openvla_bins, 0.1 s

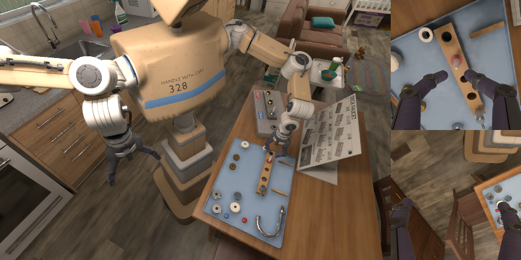R -178 117 564, 2 65 76, 82 -44 36, 126, tips 0 -74 146, 0 74 147. L 395 117 954, 2 65 76, 70 53 -47, 24, tips 0 21 146, 0 -20 147. Base. Camera 1663, -2 -65 -76

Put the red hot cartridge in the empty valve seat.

128 128 128 128 128 128 255 128 128 128 128 128 128 128 132 132 128 128 128 48 128 128 128 128 128 128 128 128 128
